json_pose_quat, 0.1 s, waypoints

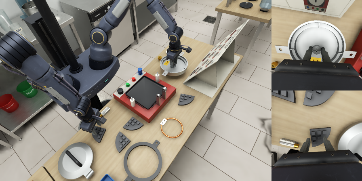R 353 -189 885, 0 0 -100, 37 -93 0, 46. L 432 432 897, 0 0 -100, 5 -100 0, 32. Base. Camera 848 -300 1692, -47 41 -78, 76 64 -12
{"right": {"position": [0.353, -0.189, 0.885], "rotation": [0.002, -0.982, -0.187, -0.001], "gripper": 0.046}, "left": {"position": [0.432, 0.432, 0.897], "rotation": [0.000, -1.000, -0.026, -0.002], "gripper": 0.032}, "base": [0.000, 0.000, 0.000]}

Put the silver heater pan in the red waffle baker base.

{"right": {"position": [0.352, -0.190, 0.885]}, "left": {"position": [0.432, 0.422, 0.984], "rotation": [0.001, -1.000, -0.025, 0.001], "gripper": 0.000}, "base": [0.001, 0.000, 0.000]}
